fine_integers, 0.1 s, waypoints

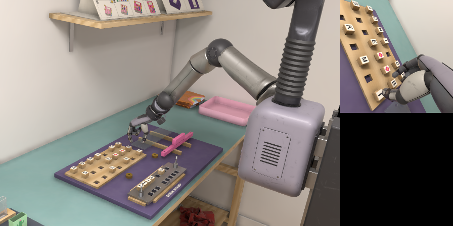R 596 -230 94, -1 0 -100, 93 36 -1, 16, tips 12 19 104, 13 60 105, 5 36 62, -8 34 55. Base. Camera -90 898 726, 41 -84 -36, -87 -48 11
59583,-22967,9386,-17691,-25850,49,1631,1221,1910,10423,1287,5967,10529,538,3635,6209,-835,3354,5513,0,0,0

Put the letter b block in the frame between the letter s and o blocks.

63705,-24585,7177,-21788,-22651,56,1681,1235,1855,10421,1280,5975,10526,535,3619,6168,-833,3354,5523,25,89,11
